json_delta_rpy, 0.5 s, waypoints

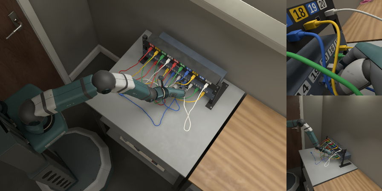R 762 -265 902, 83 27 -49, 28 -96 -6, 0, tips 12 36 124, 16 57 126, 6 45 64. Base. Camera 130 -672 2480, 25 30 -92, 75 -66 -1

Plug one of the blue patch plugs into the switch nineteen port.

{"arm": {"position": {"x": 14.2, "y": 15.1, "z": -0.4}, "rotation": {"roll": -0.3, "pitch": 0.1, "yaw": 1.5}, "thumb": {"thumb_x": 8.1, "thumb_y": 37.7, "thumb_z": -20.2}, "index": {"index_x": 8.3, "index_y": -38.0, "index_z": -22.6}, "middle": {"middle_x": 0.0, "middle_y": 0.0, "middle_z": -1.1}}}
